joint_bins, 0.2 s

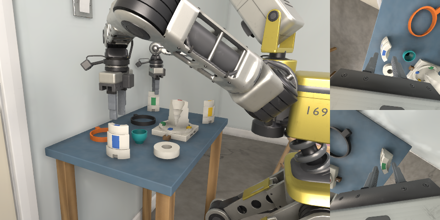R joints 105 38 -104 59 -77 92 160, 566 -307 101, -1 0 -100, 65 -76 -1, 38. L joints 132 42 -126 102 -61 80 -124, 434 205 137, 0 -1 -100, 13 -99 1, 38. Torso joints 226. Base. Camera 45 754 333, 39 -88 -27, -91 -41 4

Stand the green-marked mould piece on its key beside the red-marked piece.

128 130 128 131 128 126 129 0 128 128 128 128 128 128 128 89 128 128 128 128
